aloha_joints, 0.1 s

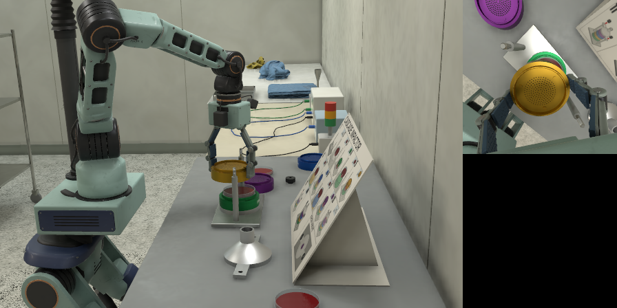R joints 71 35 98 125 -38 66 -15, 370 46 981, 0 0 -100, 88 -47 0, 107. Torso joints 305. Base. Camera 532 -1381 1442, -11 95 -28, 99 10 -4
[1.236, 0.608, 1.714, 2.182, -0.668, 1.159, -0.266, 0.77, 0.305, 0.000, 0.000, 0.000]

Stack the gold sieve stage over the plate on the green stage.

[1.152, 0.614, 1.601, 2.172, -0.710, 1.107, -0.252, 0.71, 0.305, 0.000, 0.000, 0.000]
